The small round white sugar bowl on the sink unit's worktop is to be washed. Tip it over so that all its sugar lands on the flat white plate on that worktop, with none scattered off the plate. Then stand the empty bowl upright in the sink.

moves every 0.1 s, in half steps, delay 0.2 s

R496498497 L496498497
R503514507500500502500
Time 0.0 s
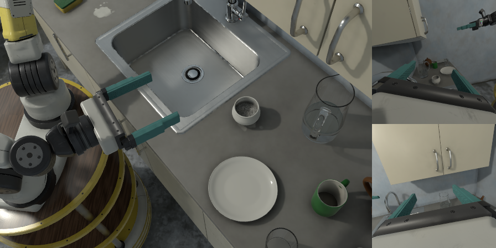C561 R476668357587507549550493414110e331645334 L466698480557507418423540450110e363660486

R513536520497500506500
R524560532494500511500
R530578541494502515500
R531586547494502515500
R533590549491502517500
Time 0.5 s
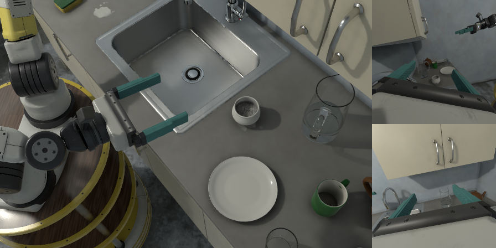C561 R482683365586517548550494414110e339643334 L466698480557507418423540450110e363660486

R533590547491502517500
R534590545491500517500
R534590545491500519500
R534588545491502519500
R532588545491502519500
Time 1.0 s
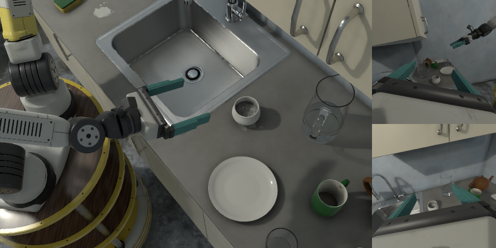C561 R492706377582534546550496414110e359642335 L466698480557507418423540450110e363660486

R532590543491502519500
R534590543491502521500
R534592542491502521500
R535592540491502521500
R533590537491502521500
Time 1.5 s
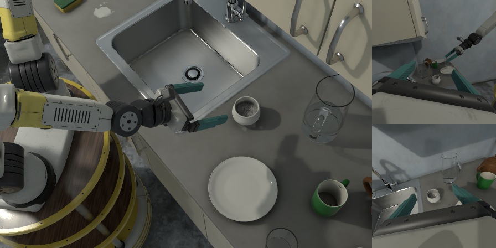C561 R502731390574553541549498413110e383645340 L466698480557507418423540450110e363660486

R533590535489502523500
R533592533488502525500
R530582527491502521500 L498498498
R524562518494500515500
R513536510497500508500
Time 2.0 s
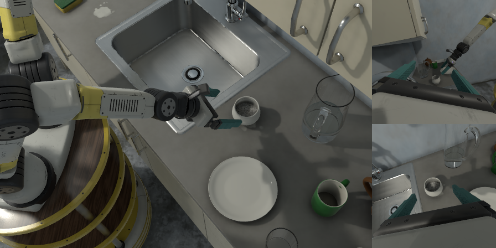C561 R512757400561572533548500412110e408656343 L466698480557507418423540450110e363660486

R504514501
R496500501500500500500
hold
R498498498
R505510505
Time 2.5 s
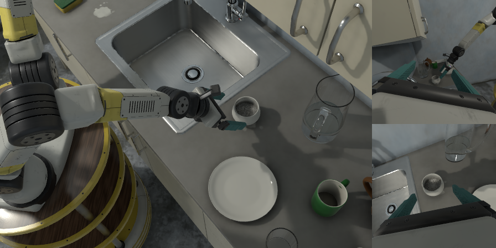C561 R514762402559574532548500412110e413659343 L466698480557507418423540450110e363660486

R516526517
R529540524
R537552526
R537550522 L496498497
R532542519
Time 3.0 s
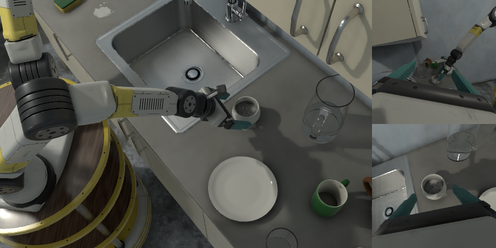C561 R520771407558575532548500412110e420665350 L466698480557507418423540450110e363660486

R524532514
R521526509
R513516508
R504506503
hold
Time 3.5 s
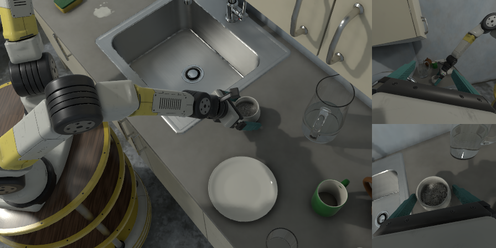C561 R528780411558575532548500412110e428673356 L466698480557507418423540450110e363660486

R498498498500500500460
R498498498500500500460
R496498497500500500460
hold
R496498499500500500460
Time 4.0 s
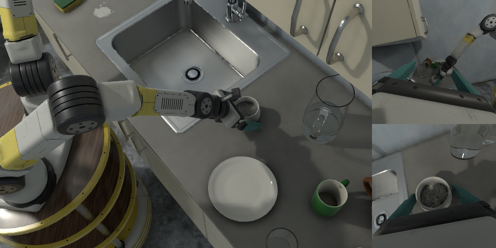C561 R528780410558575532548500412089e428673356 L466698480557507418423540450110e363660486

R498498498500500498490
R498498498500500498490
R498498498500500500490
hold
hold
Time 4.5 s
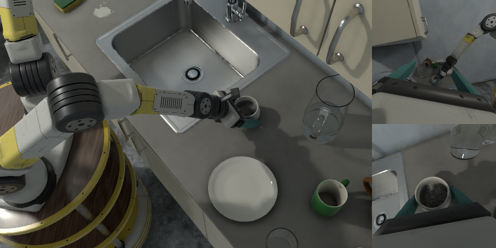C561 R528780411558575532548500412089e428673356 L466698480557507418423540450110e363660486

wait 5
R496496499
hold
R496496497
hold
hold
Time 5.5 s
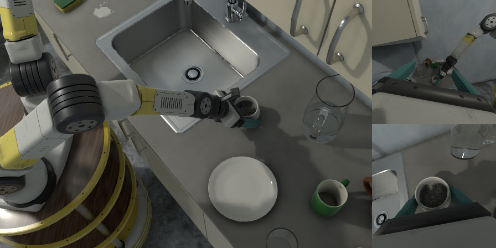C561 R527780411558575532548500412089e428673356 L466698480557507418423540450110e363660486

R496492497
R497470493
R496446483500502500500
R497434455500510500500
R499436427498516498500
R500452407492516497500
